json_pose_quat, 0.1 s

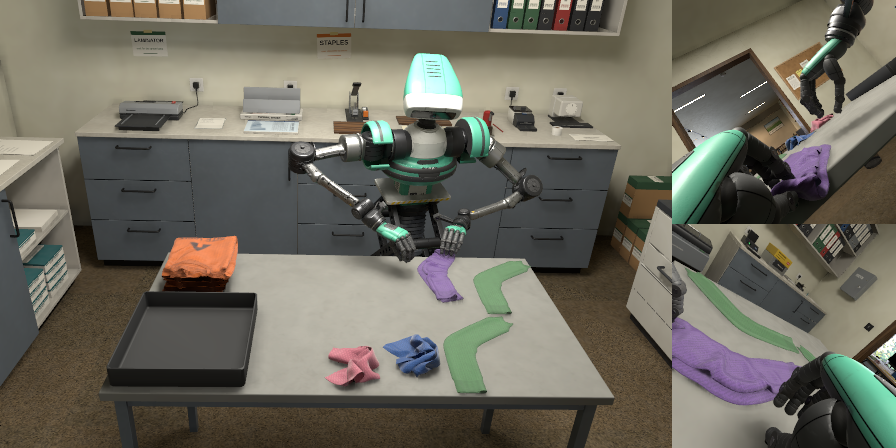R 491 -220 55, 28 25 -93, 68 63 38, 21, tips 15 29 124, 21 65 125, 4 65 125, -13 65 122, -28 68 110. L 412 -34 12, 58 -48 -66, -52 42 -75, 2, tips 16 -42 123, 21 -60 126, 4 -59 125, -12 -54 122, -27 -55 110. Base. Camera 2092 -903 1012, -87 23 -44, 25 97 3
{"right": {"position": [0.491, -0.220, 0.055], "rotation": [0.079, 0.394, 0.899, 0.176], "gripper": 0.021, "thumb": [0.015, 0.029, 0.124], "index": [0.021, 0.065, 0.125], "middle": [0.004, 0.065, 0.125], "ring": [-0.013, 0.065, 0.122], "little": [-0.028, 0.068, 0.110]}, "left": {"position": [0.412, -0.034, 0.012], "rotation": [0.173, -0.393, 0.823, -0.372], "gripper": 0.002, "thumb": [0.016, -0.042, 0.123], "index": [0.021, -0.060, 0.126], "middle": [0.004, -0.059, 0.125], "ring": [-0.012, -0.054, 0.122], "little": [-0.027, -0.055, 0.110]}, "base": [0.000, 0.000, 0.000]}

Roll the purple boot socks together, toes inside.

{"right": {"position": [0.492, -0.220, 0.055], "thumb": [0.015, 0.030, 0.124], "index": [0.021, 0.065, 0.126], "middle": [0.004, 0.065, 0.126], "little": [-0.028, 0.067, 0.109]}, "left": {"position": [0.413, -0.034, 0.011], "rotation": [0.171, -0.393, 0.825, -0.367], "gripper": 0.000, "thumb": [0.019, -0.069, 0.109], "index": [0.020, -0.041, 0.119], "middle": [0.004, -0.051, 0.122], "little": [-0.027, -0.054, 0.110]}}
